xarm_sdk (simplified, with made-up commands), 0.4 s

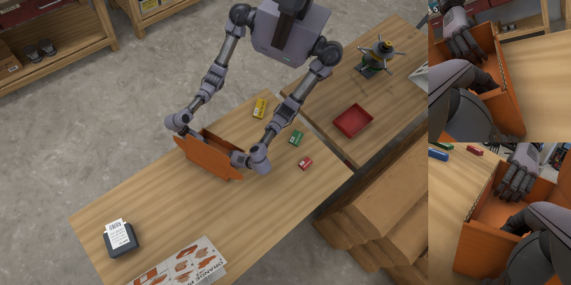R 531 -150 819, -24 14 -96, 16 98 10, 48, tips 15 14 124, 23 77 126, 5 77 125, -14 78 121, -34 77 109. L 508 62 819, -24 -13 -96, -14 99 -9, 46, tips 15 -16 124, 23 -77 125, 5 -77 125, -14 -79 122, -35 -78 109. Base. Camera 1096 181 2190, -40 -18 -90, -50 87 5
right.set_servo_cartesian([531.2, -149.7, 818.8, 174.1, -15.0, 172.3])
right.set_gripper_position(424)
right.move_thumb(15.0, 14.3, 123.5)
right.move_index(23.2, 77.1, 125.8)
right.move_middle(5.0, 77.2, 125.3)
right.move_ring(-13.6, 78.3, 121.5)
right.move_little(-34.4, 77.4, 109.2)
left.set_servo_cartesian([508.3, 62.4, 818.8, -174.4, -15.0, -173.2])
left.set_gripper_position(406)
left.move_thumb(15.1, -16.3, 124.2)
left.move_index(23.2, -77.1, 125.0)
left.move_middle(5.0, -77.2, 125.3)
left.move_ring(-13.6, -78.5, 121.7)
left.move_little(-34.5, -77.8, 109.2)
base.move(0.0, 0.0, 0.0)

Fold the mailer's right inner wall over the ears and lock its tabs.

right.set_servo_cartesian([525.3, -155.5, 823.0, 174.0, -18.0, 172.3])
right.set_gripper_position(408)
right.move_thumb(14.9, 16.3, 124.5)
right.move_index(22.9, 77.4, 125.8)
right.move_middle(5.0, 77.3, 125.2)
right.move_ring(-13.7, 78.1, 121.4)
right.move_little(-34.1, 78.0, 109.6)
left.set_servo_cartesian([501.4, 71.4, 824.9, -174.1, -18.0, -173.3])
left.set_gripper_position(349)
left.move_thumb(15.2, -22.9, 123.5)
left.move_index(23.5, -77.2, 125.0)
left.move_middle(5.0, -77.3, 125.3)
left.move_ring(-13.6, -76.5, 121.7)
left.move_little(-34.6, -77.3, 109.4)
base.move(0.1, -0.2, 0.0)
